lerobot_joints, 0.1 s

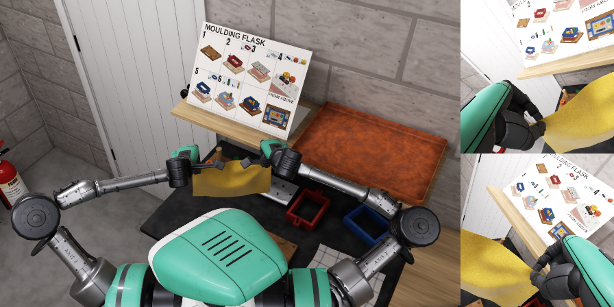R joints 123 60 -88 126 -106 73 -112, 459 -118 1248, 26 16 -95, 96 9 27, 0, tips 16 50 121, 15 64 125, 6 45 63, -10 43 56, -22 42 51. L joints -15 142 52 126 87 -59 92, 443 74 1250, 28 -11 -95, -96 -9 -27, 0, tips 16 -44 122, 16 -58 124, 7 -45 62, -10 -43 56, -22 -42 51. Torso joints 309. Base. Camera -440 -71 2186, 71 4 -70, 1 -100 -4
{"right_j1.pos": 122.8, "right_j2.pos": 60.2, "right_j3.pos": -87.6, "right_j4.pos": 126.1, "right_j5.pos": -105.8, "right_j6.pos": 73.1, "right_j7.pos": -112.4, "right_grip.pos": 0, "right_thumb_x.pos": 16.1, "right_thumb_y.pos": 49.8, "right_thumb_z.pos": 121.0, "right_index_x.pos": 15.5, "right_index_y.pos": 63.6, "right_index_z.pos": 124.5, "right_middle_x.pos": 6.1, "right_middle_y.pos": 44.6, "right_middle_z.pos": 62.9, "right_ring_x.pos": -10.4, "right_ring_y.pos": 42.8, "right_ring_z.pos": 55.9, "right_little_x.pos": -22.0, "right_little_y.pos": 41.7, "right_little_z.pos": 50.7, "left_j1.pos": -14.9, "left_j2.pos": 142.2, "left_j3.pos": 52.4, "left_j4.pos": 126.3, "left_j5.pos": 86.6, "left_j6.pos": -58.7, "left_j7.pos": 92.2, "left_grip.pos": 0, "left_thumb_x.pos": 15.6, "left_thumb_y.pos": -43.9, "left_thumb_z.pos": 122.1, "left_index_x.pos": 15.9, "left_index_y.pos": -58.3, "left_index_z.pos": 124.2, "left_middle_x.pos": 6.7, "left_middle_y.pos": -45.1, "left_middle_z.pos": 62.4, "left_ring_x.pos": -9.9, "left_ring_y.pos": -43.3, "left_ring_z.pos": 55.8, "left_little_x.pos": -21.7, "left_little_y.pos": -41.7, "left_little_z.pos": 51.1, "t1.pos": 309.2, "forward.pos": 0.0, "left.pos": 0.0, "turn_left.pos": 0.0}

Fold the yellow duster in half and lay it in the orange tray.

{"right_j1.pos": 122.8, "right_j2.pos": 60.2, "right_j3.pos": -87.6, "right_j4.pos": 126.2, "right_j5.pos": -105.8, "right_j6.pos": 73.2, "right_j7.pos": -112.3, "right_grip.pos": 0, "right_thumb_x.pos": 16.9, "right_thumb_y.pos": 56.4, "right_thumb_z.pos": 117.9, "right_index_x.pos": 17.3, "right_index_y.pos": 50.6, "right_index_z.pos": 120.1, "right_middle_x.pos": 6.1, "right_middle_y.pos": 44.1, "right_middle_z.pos": 63.4, "right_ring_x.pos": -10.6, "right_ring_y.pos": 43.1, "right_ring_z.pos": 55.7, "right_little_x.pos": -21.4, "right_little_y.pos": 40.9, "right_little_z.pos": 51.4, "left_j1.pos": -14.9, "left_j2.pos": 142.1, "left_j3.pos": 52.4, "left_j4.pos": 126.3, "left_j5.pos": 86.6, "left_j6.pos": -58.7, "left_j7.pos": 92.1, "left_grip.pos": 0, "left_thumb_x.pos": 16.7, "left_thumb_y.pos": -53.5, "left_thumb_z.pos": 118.0, "left_index_x.pos": 18.0, "left_index_y.pos": -45.9, "left_index_z.pos": 119.5, "left_middle_x.pos": 6.6, "left_middle_y.pos": -44.3, "left_middle_z.pos": 63.1, "left_ring_x.pos": -10.3, "left_ring_y.pos": -42.9, "left_ring_z.pos": 55.7, "left_little_x.pos": -21.1, "left_little_y.pos": -40.9, "left_little_z.pos": 51.7, "t1.pos": 309.2, "forward.pos": 0.0, "left.pos": -0.1, "turn_left.pos": 0.0}
